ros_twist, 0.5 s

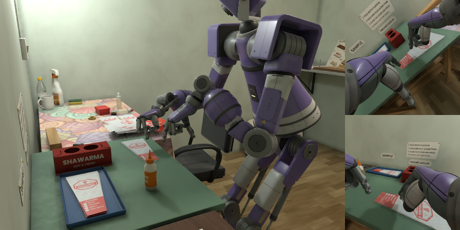R 466 -79 61, 16 62 -77, 92 18 34, 0, tips 21 44 80, 17 47 124, 6 43 74, -10 40 67. L 360 2 74, -4 0 -100, -100 2 4, 72, tips 15 12 123, 15 -105 123, 6 -44 74, -10 -40 66. Base. Camera 675 989 458, -27 -92 -27, -96 29 -1

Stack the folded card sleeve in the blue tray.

right_twist: {linear: {x: 0.037, y: -0.109, z: 0.027}, angular: {x: 0.12, y: 0.03, z: -0.18}}
right_gripper: {position: 0.000}
right_thumb: {thumb_x: 0.000, thumb_y: 0.000, thumb_z: 0.000}
right_index: {index_x: 0.000, index_y: 0.000, index_z: 0.000}
right_middle: {middle_x: 0.000, middle_y: 0.000, middle_z: 0.000}
right_ring: {ring_x: 0.000, ring_y: 0.000, ring_z: 0.000}
left_twist: {linear: {x: 0.073, y: 0.007, z: -0.008}, angular: {x: 0.00, y: -0.03, z: 0.12}}
left_gripper: {position: 0.048}
left_thumb: {thumb_x: 0.000, thumb_y: -0.030, thumb_z: 0.004}
left_index: {index_x: 0.001, index_y: 0.039, index_z: -0.009}
left_middle: {middle_x: 0.000, middle_y: 0.000, middle_z: 0.000}
left_ring: {ring_x: 0.000, ring_y: 0.000, ring_z: 0.000}
cmd_vel: {linear: {x: 0.000, y: 0.000}, angular: {z: 0.000}}
